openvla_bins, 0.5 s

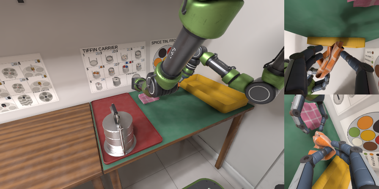R 238 -122 931, -35 21 91, 4 -97 24, 0, tips 0 -6 143, 12 7 145, -12 8 145. L 162 -46 982, 91 27 30, -14 -50 86, 45, tips 0 32 146, 12 -30 147, -12 -30 147. Base. Camera 570, -4 -86 -50

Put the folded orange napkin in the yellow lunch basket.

128 128 128 128 128 128 0 128 128 128 128 128 128 128 128 128 82 121 114 137 122 143 92 128 128 128 128 128 128 128 128 128 128 128 128
